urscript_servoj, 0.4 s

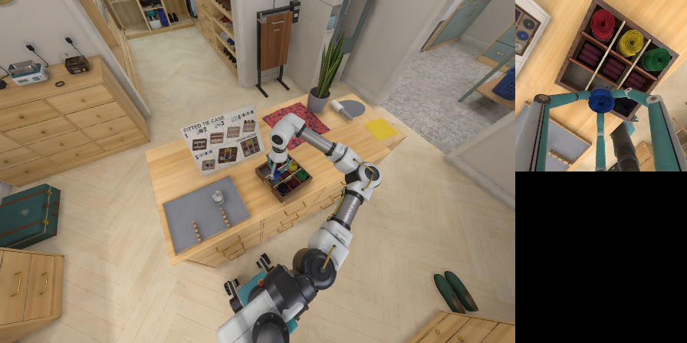R joints 107 76 -86 101 -84 105 23, 468 -392 125, 0 0 -100, -100 -5 0, 45, tips 0 -31 198, 26 13 199, -24 13 199. Torso joints 273. Camera 123 -49 922, 43 -29 -85, -56 -83 0
servoj([1.8725, 1.3259, -1.4934, 1.7691, -1.4740, 1.8274, 0.4100])
rq_move(189)
set_thumb([0.000, -0.031, 0.198])
set_index([0.026, 0.013, 0.199])
set_middle([-0.024, 0.013, 0.199])
set_torso([0.273])

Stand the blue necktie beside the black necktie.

servoj([1.8433, 1.3466, -1.5583, 1.7962, -1.4995, 1.7369, 0.4087])
rq_move(210)
set_thumb([0.000, -0.021, 0.196])
set_index([0.016, 0.005, 0.196])
set_middle([-0.014, 0.005, 0.196])
